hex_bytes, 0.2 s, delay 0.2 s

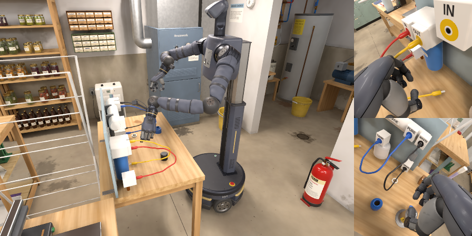R -136 495 1383, 6 99 -13, -91 0 -41, 8, tips 18 30 106, 18 64 108, 6 43 74, -10 41 66, -21 40 60. L -198 620 963, -33 94 -9, -11 6 99, 8, tips 18 -30 107, 18 -64 108, 6 -44 74, -10 -40 66, -22 -39 59. Base. Camera 766, 0 45 89, 100 1 0

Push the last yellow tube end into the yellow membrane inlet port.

800800800800800800EA28008008008008008008008008008008008008008008007A679691B7DC7B5838E99800800800800800800800800800800800800800800800800800800
